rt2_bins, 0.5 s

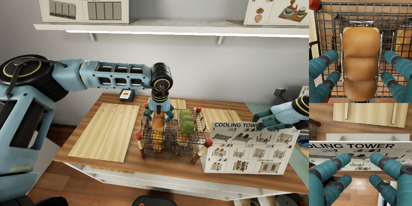R 425 -411 1162, 24 2 -97, 9 -100 0, 26, tips 18 -21 131, 19 21 131, -19 21 131, -19 -22 131. L 441 18 1141, 14 0 -99, 0 -100 0, 63, tips 18 40 131, 19 -39 131, -19 -39 131, -19 40 131. Base. Head 6 44. Camera 136 6 1519, 71 8 -70, 10 -99 0

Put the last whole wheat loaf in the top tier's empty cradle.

0 128 128 128 128 128 128 195 128 128 128 128 128 128 128 128 128 128 128 128 116 193 162 128 128 128 107 128 128 128 128 128 128 128 128 128 128 128 128 128 128 128 128 128
